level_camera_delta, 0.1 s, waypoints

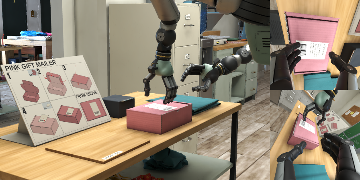R 233 283 1765, -81 26 -53, -53 -70 47, 49, tips 0 -34 145, 23 33 147, 0 32 147, -23 32 146. L 87 312 1616, -12 99 9, -80 -15 57, 81, tips 0 49 145, 23 -49 147, 0 -49 147, -23 -49 147. Camera 433, 0 18 98, 100 0 0

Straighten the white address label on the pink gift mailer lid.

R500500499500500500501t500499500i500500500m500500500r500500500 L476476466499500500499t500500500i500500500m500501500r500500500
